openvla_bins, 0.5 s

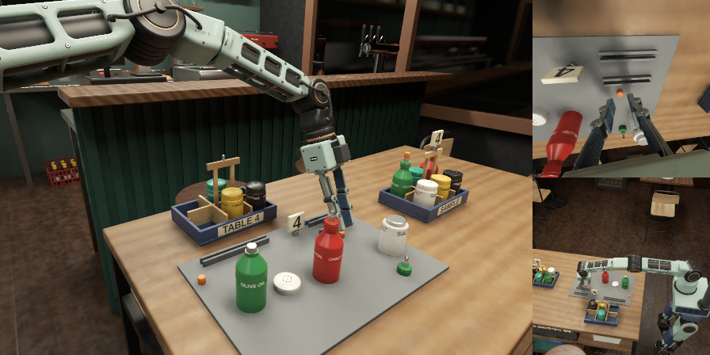R 173 93 742, 27 95 11, 65 -27 71, 30. Base. Camera 416, 2 -93 -37

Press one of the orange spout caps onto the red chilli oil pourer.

128 144 135 128 128 128 55 128 128 128
